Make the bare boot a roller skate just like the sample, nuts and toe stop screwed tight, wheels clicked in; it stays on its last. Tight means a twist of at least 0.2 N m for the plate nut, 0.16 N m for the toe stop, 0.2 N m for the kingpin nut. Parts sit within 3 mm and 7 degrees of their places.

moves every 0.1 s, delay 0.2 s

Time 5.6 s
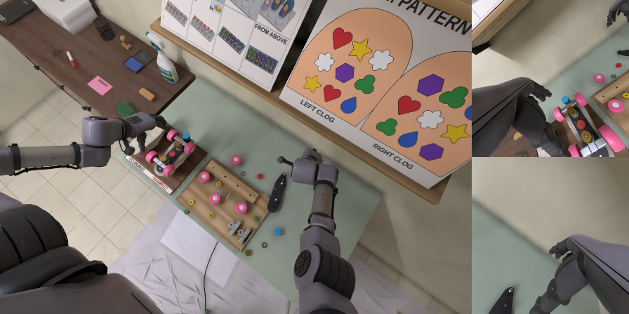C569 R564719325500600500561500579096t515488623i526605624m505606625r484606622l460602603e541628235 L426688340500600500438500421096t515512623i526395624m505394625r484394622l460398603e361591279 E537569

hold
E494500
E477499
E453497
E426495
E399494
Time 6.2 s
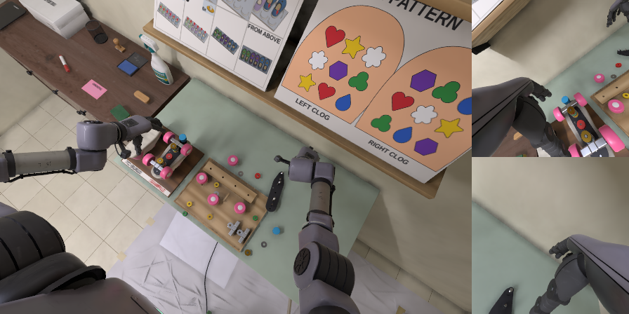C569 R561719327500600500559500581096t515488623i526605624m505606625r484606622l460602603e541628237 L423688338500600500441500419096t515512623i526395624m505394625r484394622l460398603e359591274 E533569

E375493
E355492
E341491
E333490
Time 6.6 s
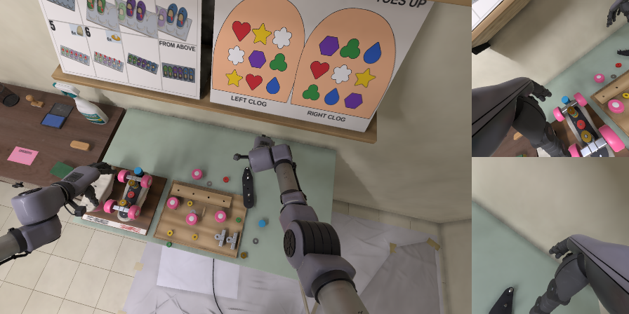C567 R523719345500600500522500597096t515488623i526605624m505606625r484606622l460602603e540628254 L392688300500600500477500403096t515512623i526395624m505394625r484394622l460398603e358591217 E504567

E330490
E334491
E341491
E356492
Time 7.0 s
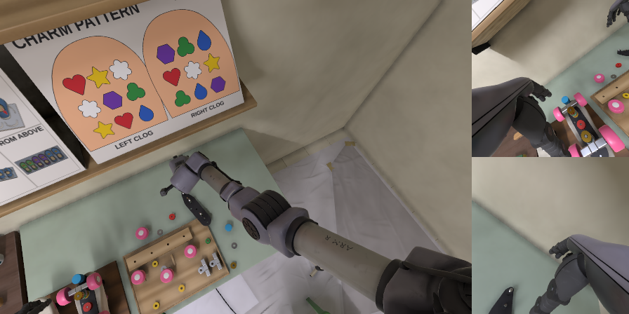C565 R446718332500600500454500589096t515488623i526605624m505606625r484606622l460602603e518627274 L375687212500600500546500411096t515512623i526395624m505394625r484394622l460398603e403590127 E462564

E375493
E400494
E427496
E457497
